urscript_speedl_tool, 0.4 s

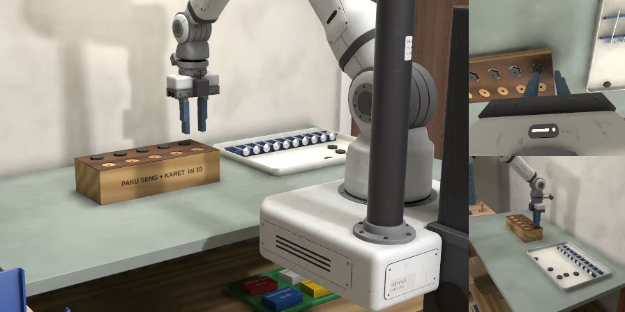R -91 394 1719, 1 100 0, 83 0 55, 31. Base. Camera 506, 0 26 97, 100 0 0

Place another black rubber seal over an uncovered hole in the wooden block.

speedl(in_tool([-0.060, 0.231, -0.009, 0.01, 0.01, 0.19]), a=5)
rq_move(183)
set_base([0.000, 0.000, 0.000])
